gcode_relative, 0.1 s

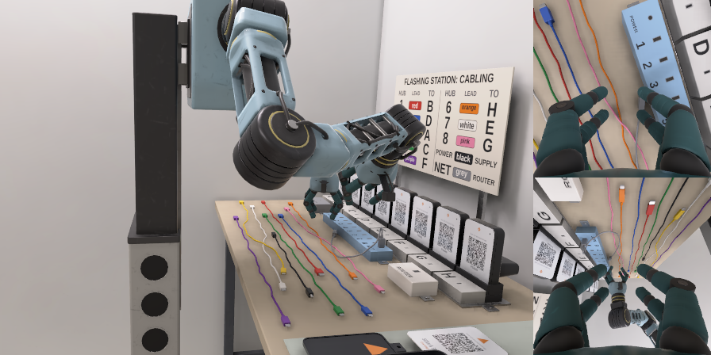R 335 -131 201, 0 71 -70, -100 0 0, 38, tips 19 -27 131, 19 27 131, -19 27 131, -19 -27 131. L 369 203 71, 10 29 -95, 93 -36 -1, 38, tips 19 28 131, 19 -27 131, -19 -27 131, -19 29 131. Base. Camera -70 -1040 407, 20 96 -18, 98 -20 3

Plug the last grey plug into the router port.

T2 G91 G1 X-0.5 Y-0.2 Z-0.7 A0.0 B0.0 C0.0 S32.9
T2 M100 (thumb) 0.0 4.1 1.8
T2 M100 (index) 0.0 -9.6 1.9
T2 M100 (middle) 0.0 -9.6 1.9
T2 M100 (ring) 0.0 5.7 1.9
